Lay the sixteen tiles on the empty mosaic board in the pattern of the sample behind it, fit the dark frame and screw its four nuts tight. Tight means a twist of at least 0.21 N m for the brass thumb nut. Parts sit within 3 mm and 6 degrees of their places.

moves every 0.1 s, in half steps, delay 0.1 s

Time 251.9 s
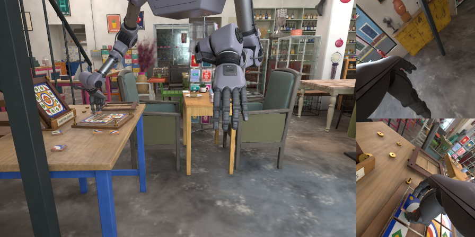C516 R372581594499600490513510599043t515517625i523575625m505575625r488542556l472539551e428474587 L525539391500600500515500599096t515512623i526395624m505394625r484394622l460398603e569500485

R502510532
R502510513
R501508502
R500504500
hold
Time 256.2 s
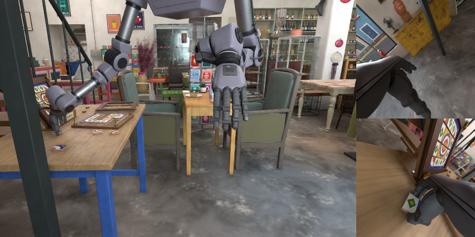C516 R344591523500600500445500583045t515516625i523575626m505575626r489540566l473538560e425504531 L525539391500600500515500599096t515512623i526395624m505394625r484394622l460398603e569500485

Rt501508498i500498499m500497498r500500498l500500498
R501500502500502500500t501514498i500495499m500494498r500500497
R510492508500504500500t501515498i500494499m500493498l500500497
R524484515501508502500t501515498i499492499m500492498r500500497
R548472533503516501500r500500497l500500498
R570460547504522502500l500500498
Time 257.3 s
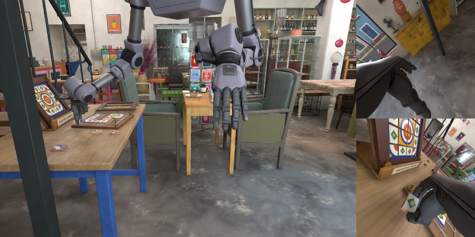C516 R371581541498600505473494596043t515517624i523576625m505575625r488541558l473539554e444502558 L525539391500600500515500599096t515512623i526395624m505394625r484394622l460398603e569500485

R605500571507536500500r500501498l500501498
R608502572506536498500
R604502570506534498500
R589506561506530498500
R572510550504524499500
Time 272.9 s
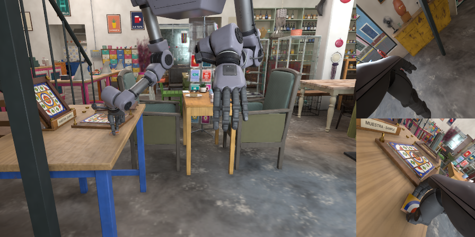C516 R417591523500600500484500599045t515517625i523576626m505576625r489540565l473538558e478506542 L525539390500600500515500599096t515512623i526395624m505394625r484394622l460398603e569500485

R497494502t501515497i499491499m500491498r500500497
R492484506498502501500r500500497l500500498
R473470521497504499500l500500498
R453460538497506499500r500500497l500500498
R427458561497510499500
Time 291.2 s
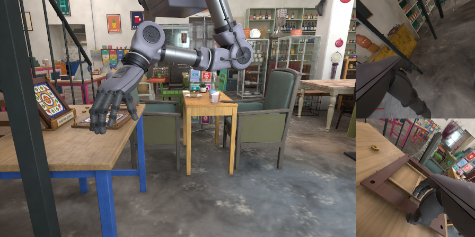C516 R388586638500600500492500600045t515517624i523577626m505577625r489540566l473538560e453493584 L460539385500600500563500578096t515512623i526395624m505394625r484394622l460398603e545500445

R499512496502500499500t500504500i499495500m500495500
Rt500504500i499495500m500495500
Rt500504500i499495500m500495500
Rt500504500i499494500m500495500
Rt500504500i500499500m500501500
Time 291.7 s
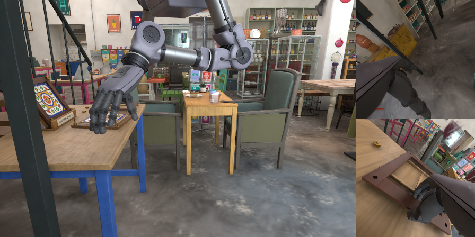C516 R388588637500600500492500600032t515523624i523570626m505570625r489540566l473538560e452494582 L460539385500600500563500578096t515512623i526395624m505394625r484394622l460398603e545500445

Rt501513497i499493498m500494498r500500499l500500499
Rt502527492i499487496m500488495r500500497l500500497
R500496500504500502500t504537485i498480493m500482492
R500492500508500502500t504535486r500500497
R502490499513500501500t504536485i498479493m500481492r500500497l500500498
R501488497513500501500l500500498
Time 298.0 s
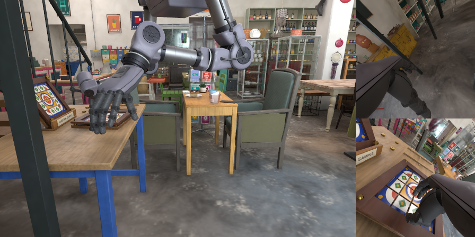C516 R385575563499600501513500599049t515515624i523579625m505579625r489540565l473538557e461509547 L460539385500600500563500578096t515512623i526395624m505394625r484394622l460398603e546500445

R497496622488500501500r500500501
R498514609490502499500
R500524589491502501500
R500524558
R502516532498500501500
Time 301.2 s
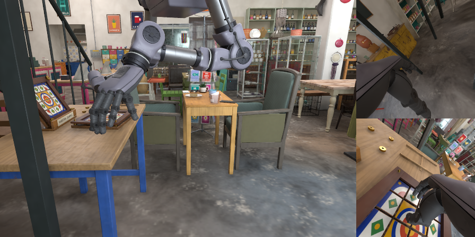C516 R384580587499600492514508599049t515515624i523579625m505579625r489540566l473538559e459503568 L460539385500600500563500578096t515512623i526395624m505394625r484394622l460398603e545500445

R503516522
R503518519
R500514507
R500510500
R502508499
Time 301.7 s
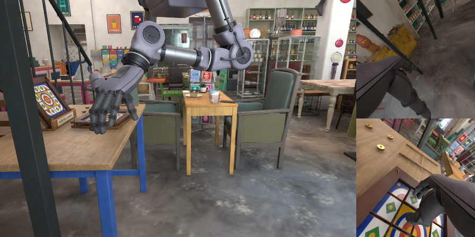C516 R384583591499600492514508599048t515515624i523579625m505577625r489540566l473538559e458503568 L460539385500600500563500578096t515512623i526395624m505394625r484394622l460398603e545500445

hold
hold
R501506497m500502501
R502506496
R501506494
R502506492m500502501
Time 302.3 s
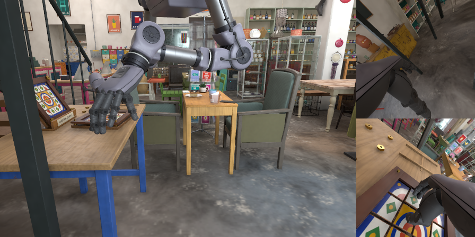C516 R384583591499600493514507599048t515515624i523579625m505578625r489540566l473538559e458503568 L460539385500600500563500578096t515512623i526395624m505394625r484394622l460398603e545500445

R501506490
R501506490
R501506490
R501506490
Rm500498500
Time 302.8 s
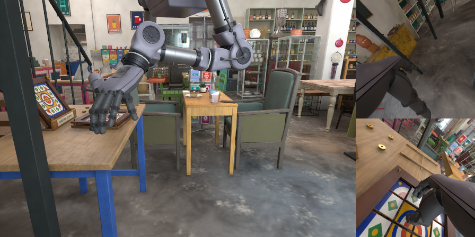C516 R384584589499600493514507599049t515515624i523579625m505580625r489540566l473538559e458504567 L460539385500600500563500578096t515512623i526395624m505394625r484394622l460398603e545500445

R501506494
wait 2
R501500497
R502494499
R502486489i500499500
R501480473502500499500
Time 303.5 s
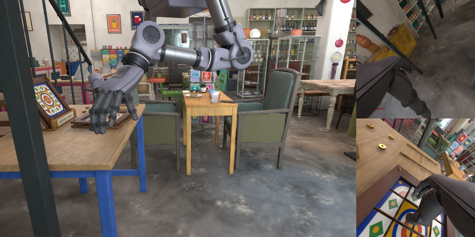C516 R384582588499600492514508599049t515515624i523579625m505578626r489540566l473538559e459503567 L460539385500600500563500578096t515512623i526395624m505394625r484394622l460398603e545501445

R501480444504500499500
R501482415507500500500
R503490392509500499500
R503496378511500498500
R501500379511500498500
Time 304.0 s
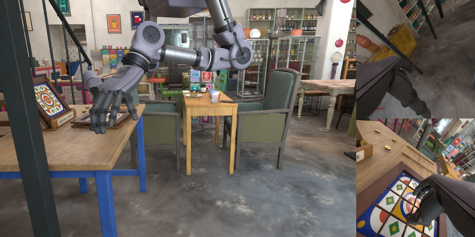C516 R385579566499600498514502599048t515515624i523578625m505578626r489540566l473538559e461509550 L460539385500600500563500578096t515512623i526395624m505394625r484394622l460398603e545500445

R500502389511500498500
R500506411509500499500
R502510438506500498500
R502512470
R501512487
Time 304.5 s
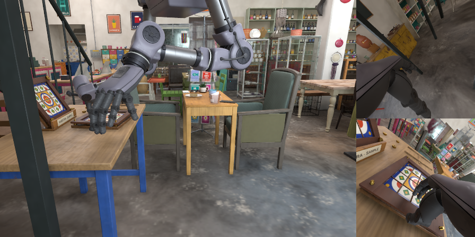C516 R385580546501600505514495599048t515515624i523578625m505578626r489540566l473538559e459510532 L460539385500600500563500578096t515512623i526395624m505394625r484394622l460398603e545500445

hold
R500502500
hold
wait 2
R500514500t500503500i500497500m500496499
R498526501t500505500i500495500m500494499
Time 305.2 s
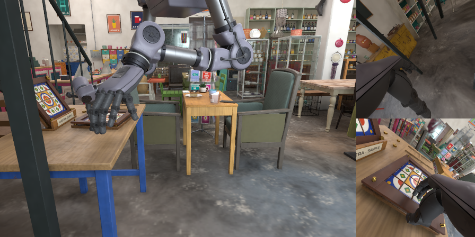C516 R385582546501600505514495599047t515515624i523578625m505578625r489540566l473538559e458510531 L460539385500600500563500578096t515512623i526395624m505394625r484394622l460398603e545500445

R498522501m500495500
Rt500504500i500496500m500496500
R500502500t500503500i500496500m500496500
Rt500503500i500496500m500495500
Rt500503500i500496500m500495500
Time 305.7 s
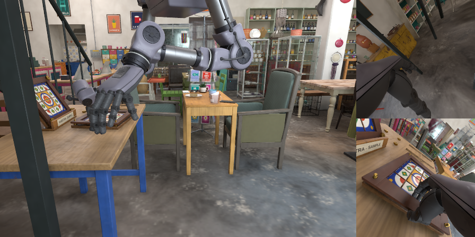C516 R385585546501600505514495599034t515521624i523571625m505570625r489540566l473538559e457510531 L460539385500600500563500578096t515512623i526395624m505394625r484394622l460398603e545500445

Rt500503500i500496500m500501500
Rt499500500i500495500
Rt501512498i500494499m500493498r500500499l500500499
R502498499503500501500t502526492i499488496m500486495r500500497l500500497
R502496499507500500500t504537486i499482494m500481493
R501494497509500499500r500500497
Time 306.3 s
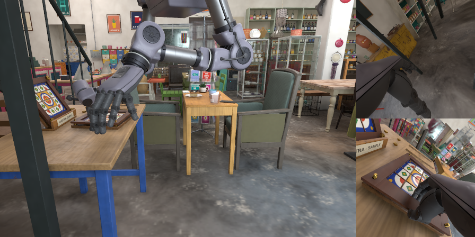C516 R385585546501600507514493599028t515525624i522568625m505568625r489540563l473538557e457510530 L460539385500600500563500578096t515512623i526395624m505394625r484394622l460398603e545500445

R499492498509500499500i498481494m500481493r500500497l500500498
R499490498509500499500m500481492l500500498
R499492498509500499500i498480493r500500497l500500498
R499494498m500480491r500501497l500501498
hold
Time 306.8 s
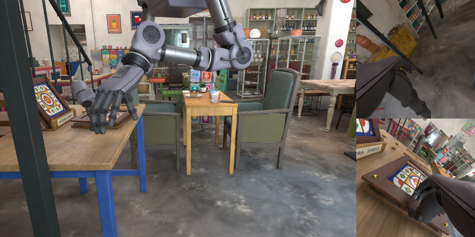C516 R385583546502599513513487598028t515526624i522569625m505569626r489540559l473538554e456510528 L460539385500600500563500578096t515512623i526395624m505394625r484394622l460398603e545500445

Rr500501498l500501498
hold
hold
R498494501r500501499l500501499
R500488500
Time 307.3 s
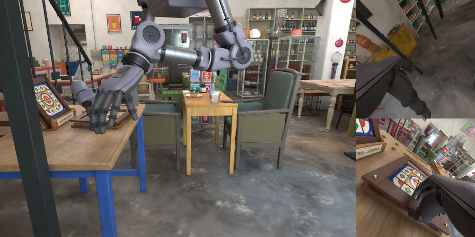C516 R385583546502599513513487598028t515526624i522569625m505569626r488541557l472539552e456510528 L460539385500600500563500578096t515512623i526395624m505394625r484394622l460398603e545500445

R500482500
R501480502
R501478502
R499478503
R499480506
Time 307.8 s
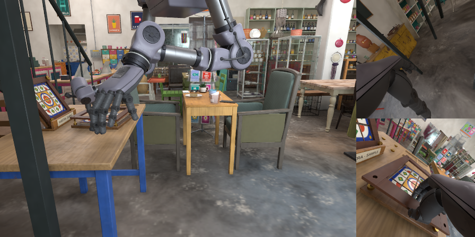C516 R385578546501599513513487598028t515526624i522568625m505569626r488542556l472540551e458510529 L460539385500600500563500578096t515512623i526395624m505394625r484394622l460398603e545500445

R499482513
R502486528504498499500
R502490542503496498500
R502494557502496499500
R502496571500496500500
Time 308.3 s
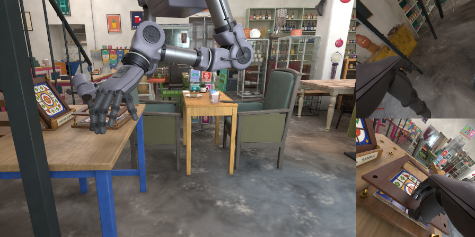C516 R385575555502599514511486598028t515526624i522568625m505569626r488542556l472540551e460510536 L460539385500600500563500578096t515512623i526395624m505394625r484394622l460398603e545500445

R503498587500494500500
R505498600502492499500
R502498611503492501500
R504498618503492501500
R502496619502492499500
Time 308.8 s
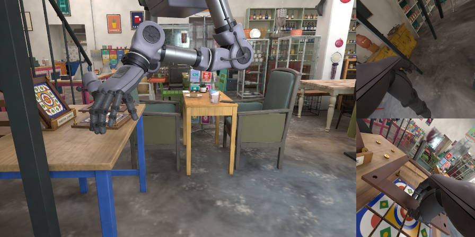C516 R386575580501599514505486599028t515526624i522568625m505569626r488542556l472540551e463507557 L460539385500600500563500578096t515512623i526395624m505394625r484394622l460398603e546500445

R505496622502492499500
R503498620502492499500
R504498618500492500500
R504498618500492500500t506534487m500479491r500501499l500500499
R503496613503492501500
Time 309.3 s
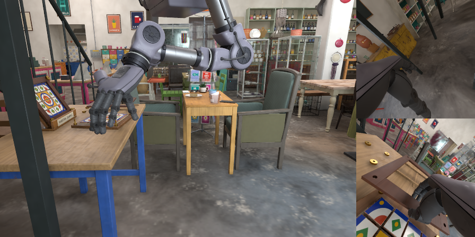C516 R387575611501599513498488599028t515526624i522568625m505569626r488542556l472540551e463497579 L460539385500600500563500578096t515512623i526395624m505394625r484394622l460398603e546500445

R505502600503494501500
R504510589502494499500t503533486i499484495m500483493
R503526573498494501500t500515493i499489497m500495499
R502538557498496501500t497483507i501508503m500511507r501497511l501498509
R503528529t497486508i500504503m500507507
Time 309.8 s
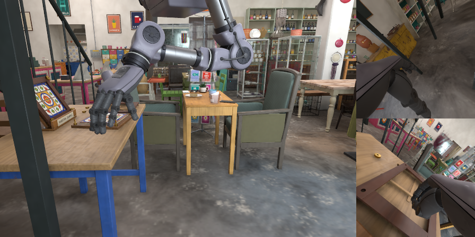C516 R388579633500599512493488599000t517548618i521557623m505550619r488542557l472539552e459493585 L460539385500600500563500578096t515512623i526395624m505394625r484394622l460398603e545500445

Rt498490506i500501502m500505506
Rt499500502i500498501
R500500500t500505500i500495500m500496500
Rt500505500i500495500m500495500
R499496498t500496500i500501500m500504500
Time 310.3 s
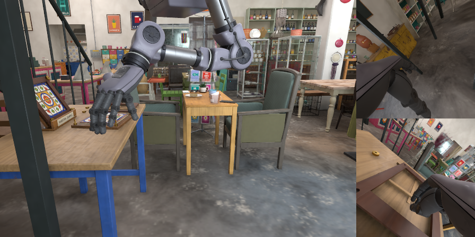C516 R388581634500599512493488599000t515540624i521557625m505553625r489540566l473538559e458493585 L460539385500600500563500578096t515512623i526395624m505394625r484394622l460398603e545500445

R498488487497500499500t500491500i501506500m500509500
R497482471494498499500t500487500i501510500m500513500
R495482446490498499500t500487500i501511500m500513500
R494494427487496499500t500488500i501511500m500512500
R492514419486496500500t500488500i501511500m500512500
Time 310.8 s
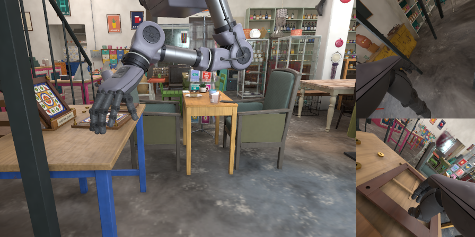C516 R387577624500600507491493599029t515525624i522569625m505569625r489540566l473538559e462492586 L460539385500600500563500578096t515512623i526395624m505394625r484394622l460398603e545500445

R494528430487498499500t500490500i501510500m500510500
R494528451491498501500m500506500
R496518476496498501500i500503500
R500508493
hold
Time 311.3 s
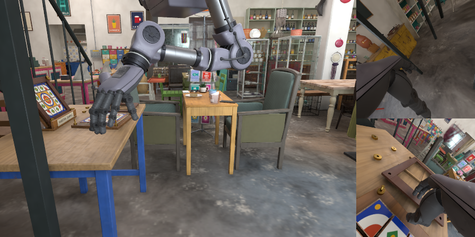C516 R386583613500600500489500599048t515515624i523578625m505578625r489540566l473538559e462497581 L460539385500600500563500578096t515512623i526395624m505394625r484394622l460398603e545500445

hold
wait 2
R500508500
R499514498
R499512496
R498504494
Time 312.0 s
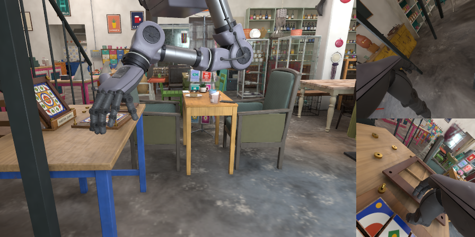C516 R386585613500600500489500599048t515515624i523578625m505578625r489540566l473538559e461497579 L460539385500600500563500578096t515512623i526395624m505394625r484394622l460398603e545500445

R500500493
R499500491
R498502489
R498500489
R498500489
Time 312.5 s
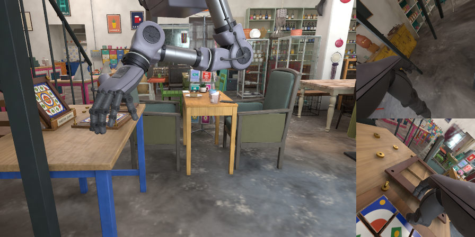C516 R385585610500600500489500599048t515515624i523578625m505578625r489540566l473538559e461498578 L460539385500600500563500578096t515512623i526395624m505394625r484394622l460398603e545500445

R500498493
R499490496
R500480500
R500480500
R500488500
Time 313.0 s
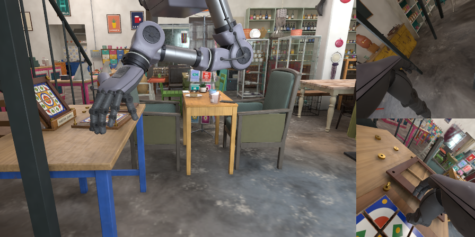C516 R385582609500600500489500599048t515515624i523578625m505578625r489540566l473538559e462497579 L460539385500600500563500578096t515512623i526395624m505394625r484394622l460398603e545500445

R500494500
hold
hold
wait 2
R499500510500504500500
R501500523500506500500
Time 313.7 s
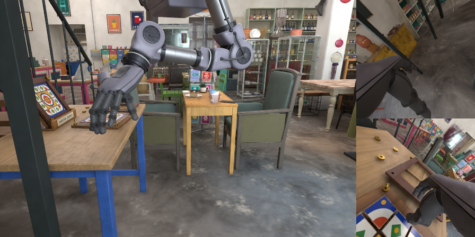C516 R385581609500600500489500599048t515515624i523578625m505578625r489540566l473538559e462497580 L460539385500600500563500578096t515512623i526395624m505394625r484394622l460398603e545500445

R503500544500512500500
R506502559500516500500
R506508559500516500500
R506514544500512500500
R504516524
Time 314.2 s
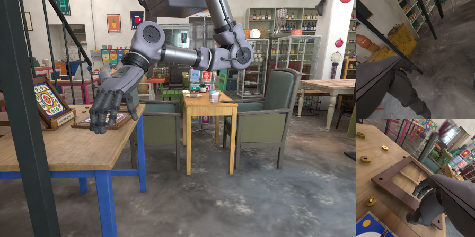C516 R386582621500600500501500600048t515515624i523578625m505578625r489540566l473538559e457495583 L460539385500600500563500578096t515512623i526395624m505394625r484394622l460398603e545500445

R499512510
R499508503
hold
hold
hold
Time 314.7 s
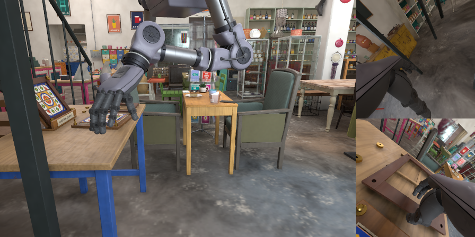C516 R386584624500600500502500600048t515515624i523578625m505578625r489540566l473538559e456495581 L460539385500600500563500578096t515512623i526395624m505394625r484394622l460398603e545500445

hold
R502514499t500504500i500497500m500496500
R501528497t500506500i500495500m500495500
R499524496m500495500
R499510498t500504500i500495500m500495500
Rt500504500i500495500m500495500
